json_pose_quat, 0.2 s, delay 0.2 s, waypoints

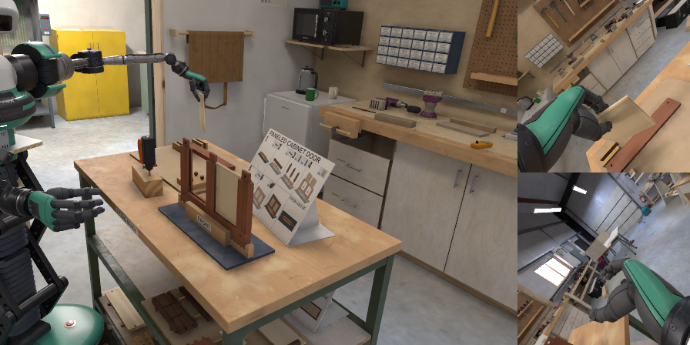R 675 -264 298, 71 71 0, 71 -71 5, 71, tips 15 4 125, 24 90 125, 6 89 125, -10 40 66, -21 39 60. L 333 794 296, 18 5 -98, -75 -64 -17, 7, tips 15 -33 124, 25 -55 125, 7 -55 125, -10 -43 56, -22 -42 50. Base. Camera 1290 -894 700, -34 87 -37, 92 38 6
{"right": {"position": [0.675, -0.264, 0.298], "rotation": [0.256, -0.646, -0.285, -0.660], "gripper": 0.071, "thumb": [0.015, 0.004, 0.125], "index": [0.024, 0.090, 0.125], "middle": [0.006, 0.089, 0.125], "ring": [-0.010, 0.040, 0.066], "little": [-0.021, 0.039, 0.060]}, "left": {"position": [0.333, 0.794, 0.296], "rotation": [0.062, -0.904, 0.418, -0.070], "gripper": 0.007, "thumb": [0.015, -0.033, 0.124], "index": [0.025, -0.055, 0.125], "middle": [0.007, -0.055, 0.125], "ring": [-0.010, -0.043, 0.056], "little": [-0.022, -0.042, 0.050]}, "base": [0.000, 0.000, 0.000]}

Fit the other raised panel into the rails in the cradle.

{"right": {"position": [0.674, -0.265, 0.297], "rotation": [0.257, -0.649, -0.283, -0.657], "index": [0.024, 0.089, 0.125], "ring": [-0.010, 0.041, 0.066]}, "left": {"position": [0.386, 0.718, 0.346], "rotation": [0.033, -0.860, 0.499, -0.098], "gripper": 0.000, "thumb": [0.018, -0.053, 0.117], "index": [0.022, -0.045, 0.121], "middle": [0.005, -0.047, 0.121], "ring": [-0.010, -0.042, 0.056], "little": [-0.022, -0.042, 0.051]}, "base": [0.000, 0.000, -0.001]}
